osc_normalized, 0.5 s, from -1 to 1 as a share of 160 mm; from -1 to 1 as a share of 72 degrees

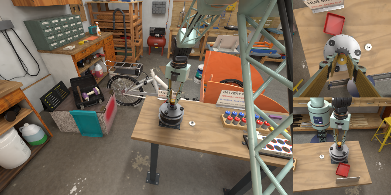R 761 325 198, 0 0 -100, -15 -99 0, 32. Base. Camera 61 241 732, 74 29 -60, 36 -93 0

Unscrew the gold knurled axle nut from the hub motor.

[0.001, 0.002, 0.001, 0.000, -0.001, 0.609, 1.00, 0.000, 0.000, 0.000]
